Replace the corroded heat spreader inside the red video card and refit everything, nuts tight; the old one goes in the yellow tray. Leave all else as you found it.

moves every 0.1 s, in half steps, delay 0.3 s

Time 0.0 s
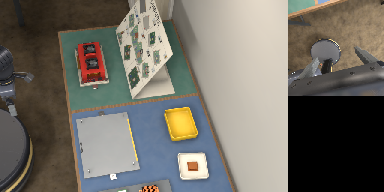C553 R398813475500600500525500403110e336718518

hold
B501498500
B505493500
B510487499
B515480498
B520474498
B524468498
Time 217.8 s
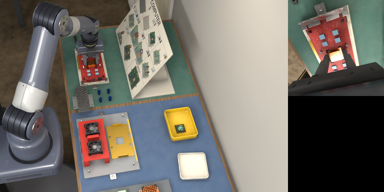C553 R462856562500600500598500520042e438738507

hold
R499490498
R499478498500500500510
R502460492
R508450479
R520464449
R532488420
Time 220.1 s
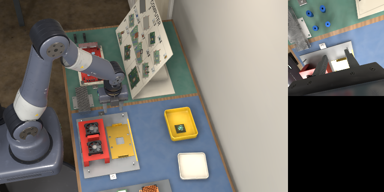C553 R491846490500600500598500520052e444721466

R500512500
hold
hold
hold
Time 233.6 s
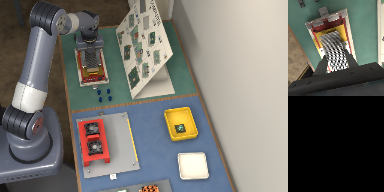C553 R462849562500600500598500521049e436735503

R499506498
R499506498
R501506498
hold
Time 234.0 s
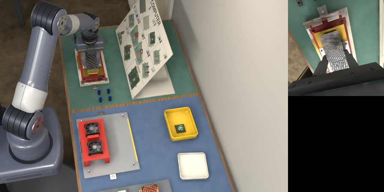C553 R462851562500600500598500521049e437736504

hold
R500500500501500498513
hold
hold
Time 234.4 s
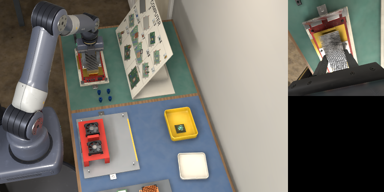C553 R462852562500600500598500521049e437736505

R499498498
hold
hold
R501498498
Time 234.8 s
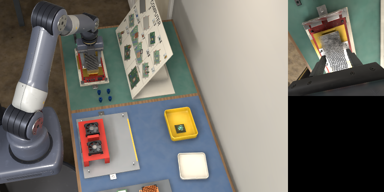C553 R462852562500600500598500521062e437737505

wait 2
R501488498
R498476499502500501460
R493462511502500501460
R484458527500500500460
R469472554500500500467
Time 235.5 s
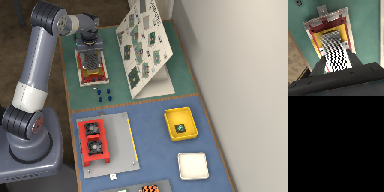C553 R462851562500600500598500521062e437736505

R456490579
R450500590
R448500592
R449498590500500500500
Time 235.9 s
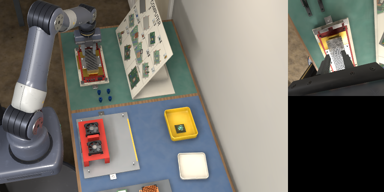C553 R458844569500600501598500521031e434735505

R451498588
R458500578
R467504561
R478512535
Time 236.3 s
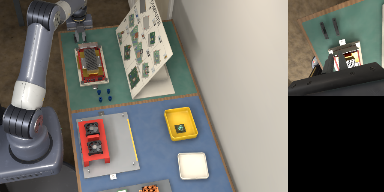C553 R447844589500600500598500521016e429745517

R492518512
hold
R501502498
hold
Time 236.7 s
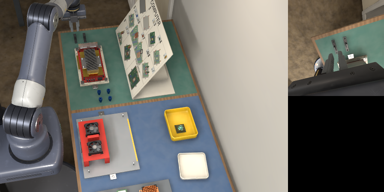C553 R440845603500600500598500521016e426756526

hold
R499508498
R499518498
R501526498
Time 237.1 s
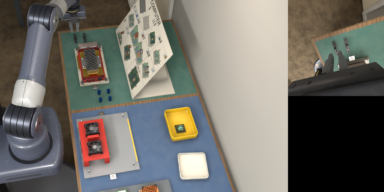C553 R440847604500600500598500521016e426757526

R501528498
R499526498
R499518498
R501508498
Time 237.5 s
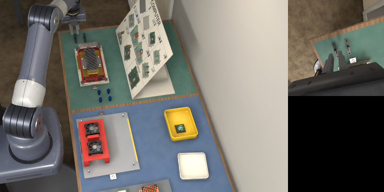C553 R440851604500600500598500521016e426758527

hold
hold
R499498498500500500484
hold
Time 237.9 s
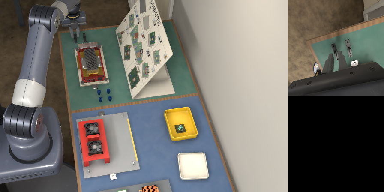C553 R440855604500600500598500521016e426760528

hold
hold
hold
hold
R501490498
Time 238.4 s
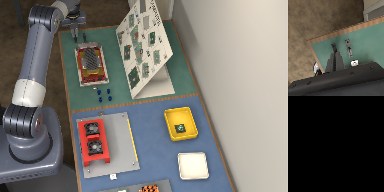C553 R440855604500600500598500521004e426760528

R501478498
R500458500
R501444496
R507444473
R516456448
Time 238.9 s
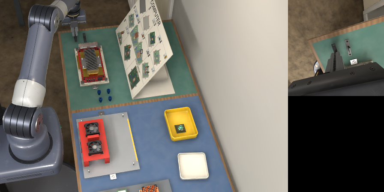C553 R440852604500600500598500521003e426759528

R523474423
R527492408
R528498404
R530498405
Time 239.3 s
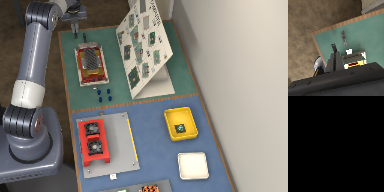C553 R442842596500600500598500521003e427750521

R530498407
R527500408
R524504421
R516508440
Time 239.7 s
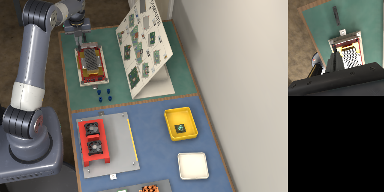C553 R448841575500600500598500521003e429737509

R509514465
R503518488
R501512498
hold
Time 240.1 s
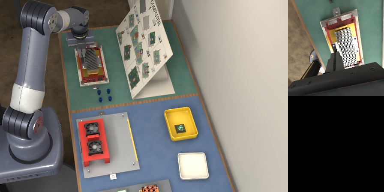C553 R453843560500600500598500521003e430730499

hold
R501500498
R501502498
R500506500
R500508500
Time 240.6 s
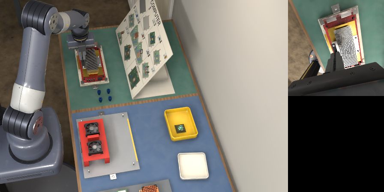C553 R453845560500600500598500521003e431731500

R501508498
R501508498
R501508498
R501508498
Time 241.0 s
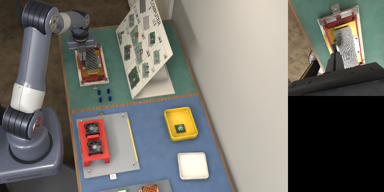C553 R453847560500600500598500521003e431732501

R499506498
R499504498
hold
hold
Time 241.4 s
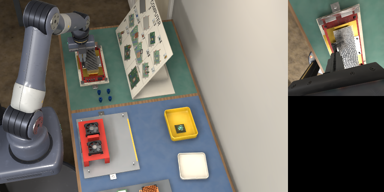C553 R453849560500600500598500521003e432732502

R501500498499502502512
hold
R501498498500500500500
hold
hold
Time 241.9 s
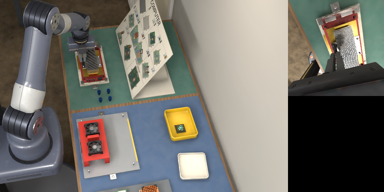C553 R453849560500600500598500520010e432732502

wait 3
R499490498
R499480502
R498476522
R496480546
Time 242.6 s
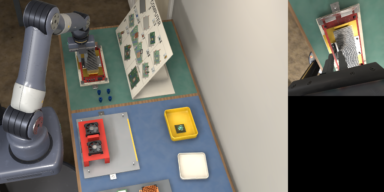C553 R453849560500600500598500521015e432732502

R495490571
R495496588
R495500596
R494500598
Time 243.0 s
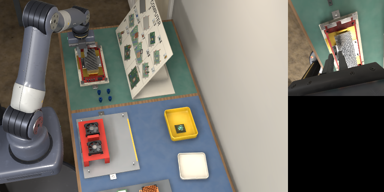C553 R453844565500600500598500520015e431733503

R493500595
R494498592
R494500581
R497504565
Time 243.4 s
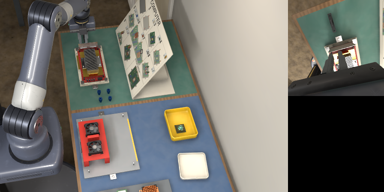C553 R452844586500600499598500521015e431744515

R498512537
R499516512
R500510500
hold
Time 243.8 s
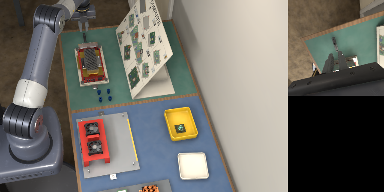C553 R451845604500600499598500521015e432759526

hold
hold
R499506498
R499516498
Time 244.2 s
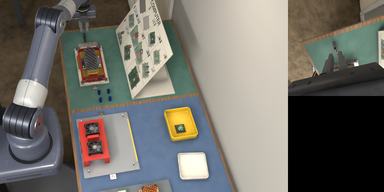C553 R451847606500600500598500521015e432762528

R499526498
R501530498
R501526498
R501518498
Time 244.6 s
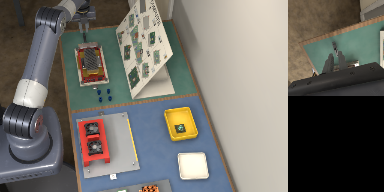C553 R451850606500600500598500521015e432762528

hold
R499500498
R499498498502500501484
hold
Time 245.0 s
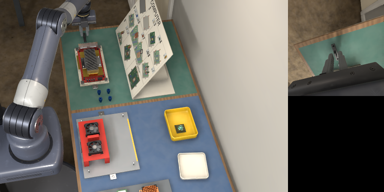C553 R451855606500600500598500521015e432765530

hold
hold
hold
hold
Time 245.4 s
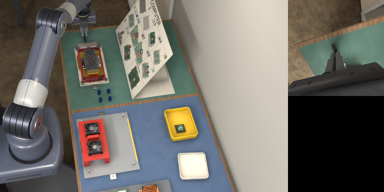C553 R451855606500600500598500521004e432764529

R501488498
R501476498
R499456498
R502444494
R511446474
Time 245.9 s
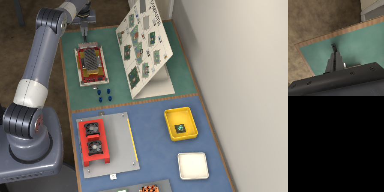C553 R451854606500600500598500521003e432764529

R524460449
R535476427
R542492414
R544498408
